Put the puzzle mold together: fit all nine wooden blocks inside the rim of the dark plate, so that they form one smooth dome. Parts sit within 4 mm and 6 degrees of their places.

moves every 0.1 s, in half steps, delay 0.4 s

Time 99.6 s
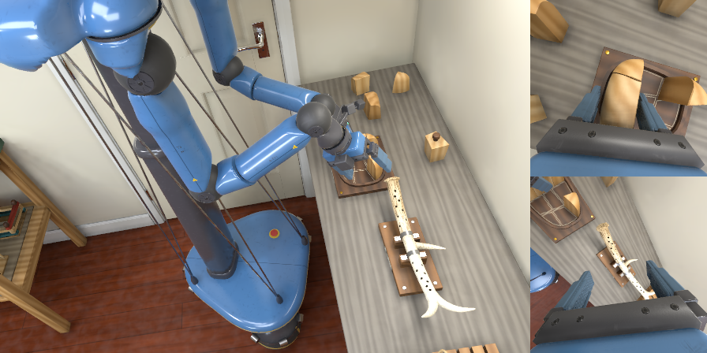C550 R528714418551586502582451471094e429704414 L530771491542590511520503402069e437704524

R458462498 L474446495
R446454498499500504500 L474442495497500500500
R437458496499500507500 L483448499494498498500
R447470496499500507500 L502460514490492497500
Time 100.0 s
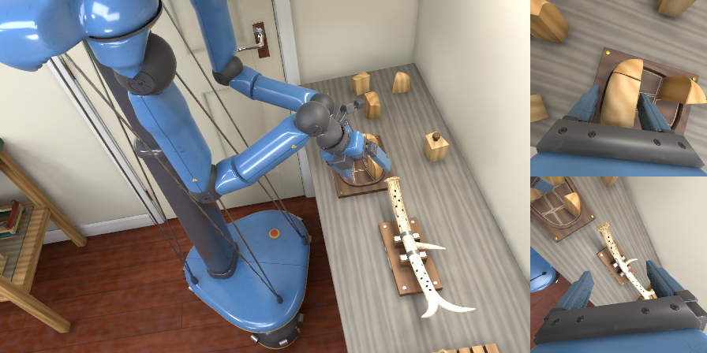C550 R526713418551586502583451471094e428704414 L528768490542590511520503402069e435704525

R466484498502500501500 L526474535481484495500
R484494500501500498500 L549484557473478492500
R496498499 L567488573472474490500
L577490584475472490500
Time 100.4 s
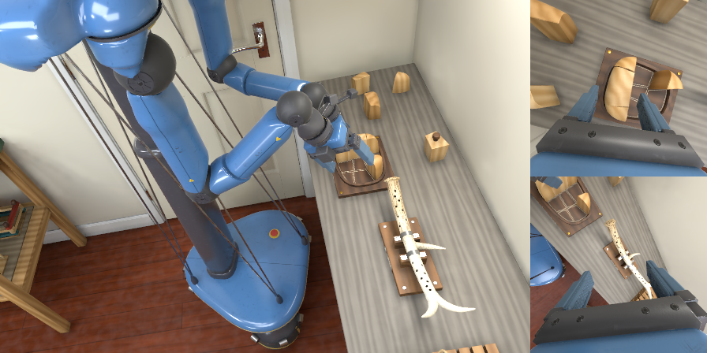C550 R514703417548588502584454471094e425704414 L524757490543590509521499402069e431703527

L577492589481470492500
L576492591487468494500
L578492592493466499500
L576492594500464503500
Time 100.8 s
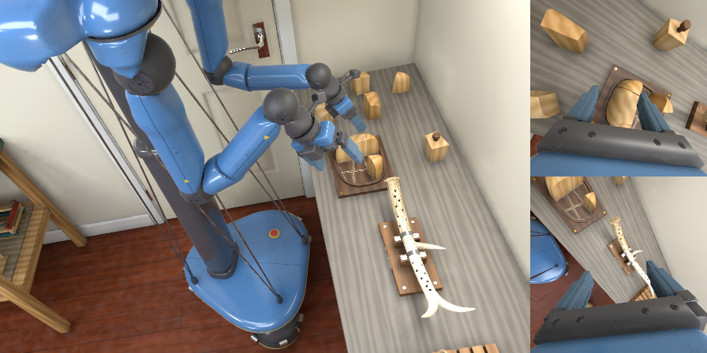C550 R511702417548587502584454471094e423704414 L536753504548588499537479409069e431703523

L574494597507462508500
L571498597513462516500
L570502599519460521500
L562512590521464522500
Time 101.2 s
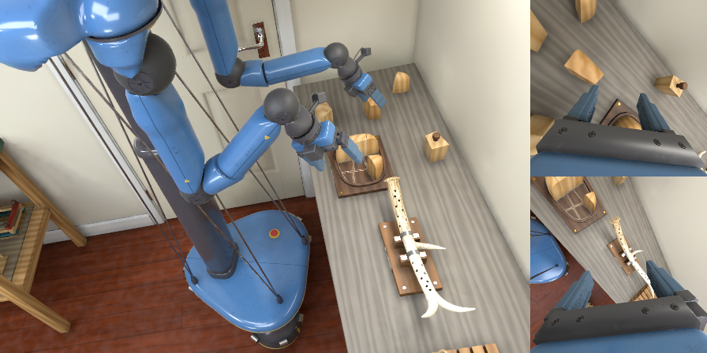C550 R511702417548588502584454471094e423704414 L553751524550587503557470423069e446704521

L549528574521472519500
L532532550516482512500
L516526528508490506500
R497498500 L506516512503496502500
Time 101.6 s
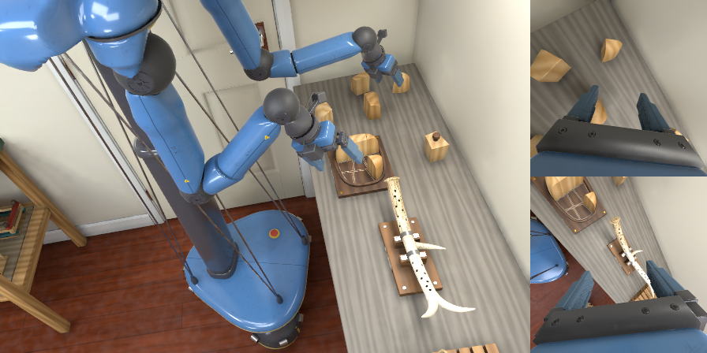C550 R511702417548588502584454471094e423704414 L568752546535590525580485441069e471699524

hold
L498502499
hold
L501500498
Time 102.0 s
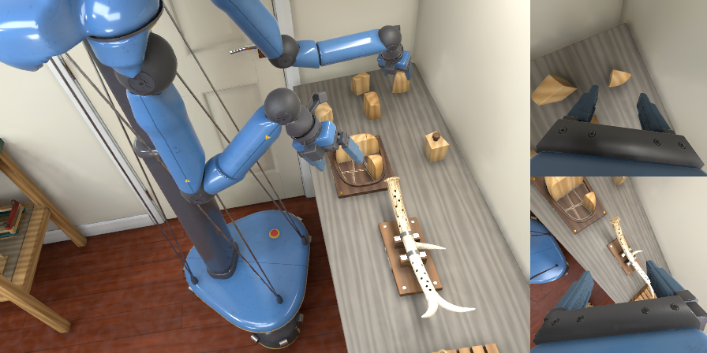C550 R511702417548588502584454471094e423704414 L574758555524590536587497450069e481695525

L506504502502500501493
L511514509
L514530514500498500500
L518550522
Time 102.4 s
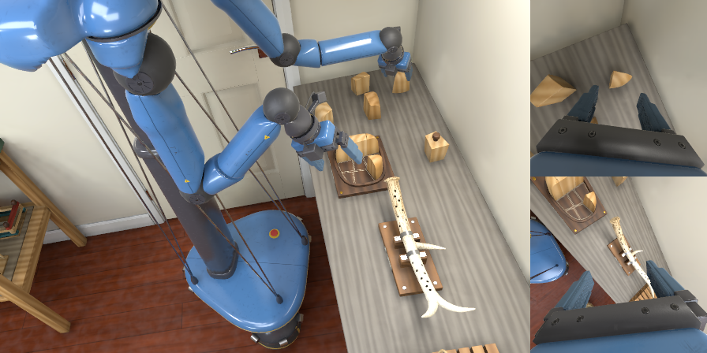C550 R511702417548588502584454471094e423704414 L574759556524590536587497451069e482695525

L519558525
L515554522
L512542517
L507528511
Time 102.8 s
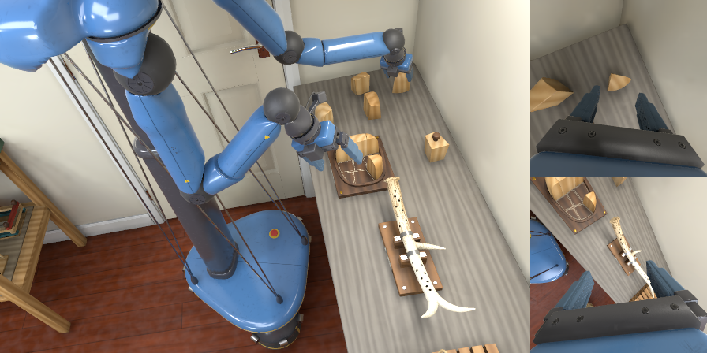C550 R511702417548588502584454471094e423704414 L577764558523590537587498451062e488691527

L503516505
hold
hold
hold
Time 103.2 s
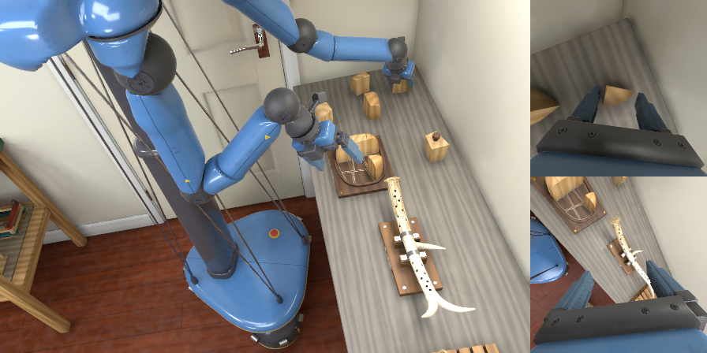C550 R511702417548588502584454471094e423704414 L580774562523590537587498451062e495686529

L500500500500500500493
hold
hold
hold
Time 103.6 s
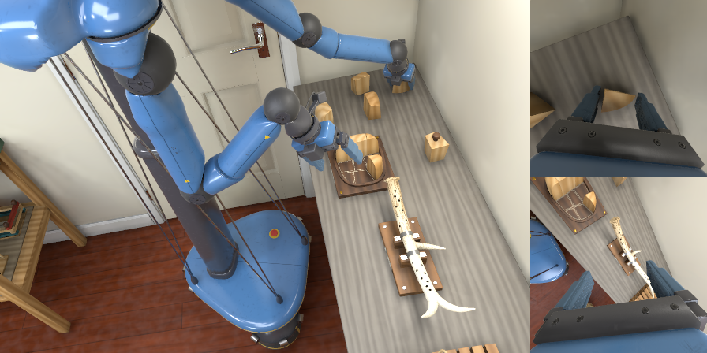C550 R511702417548588502584454471094e423704414 L580776563523590537587498451062e498684530

L500498500500500500493
hold
L500500500500500500493
hold
